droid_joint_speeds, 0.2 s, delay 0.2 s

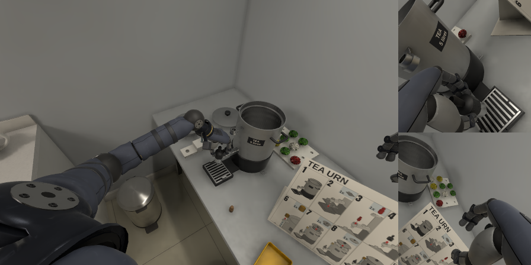R joints 111 59 -95 122 -104 73 -124, 501 -200 452, 0 0 -100, 98 18 0, 41, tips 15 19 124, 23 75 126, 6 74 126, -10 40 66, -22 39 60. L joints 32 37 -35 89 59 -63 -21, 571 202 159, -1 1 -100, -70 72 1, 29, tips 15 -25 124, 23 -69 125, 6 -69 125, -10 -41 57, -21 -40 53. Torso joints 800. Base. Camera 120 41 763, 61 35 -71, 50 -87 0

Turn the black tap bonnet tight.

[0.00, 0.00, 0.00, 0.00, 0.00, 0.00, 0.00, 0.58, 0.000, 0.000, 0.000, 0.000, 0.000, 0.000, 0.000, 0.000, 0.000, 0.000, 0.000, 0.000, 0.000, 0.000, 0.000, 0.04, -0.02, 0.02, -0.09, 0.13, -0.07, -0.20, 0.85, 0.000, 0.000, 0.000, 0.000, 0.000, 0.000, 0.000, 0.000, 0.000, -0.005, -0.006, -0.005, 0.000, 0.000, 0.000, 0.000, 0.000, 0.000, 0.00]
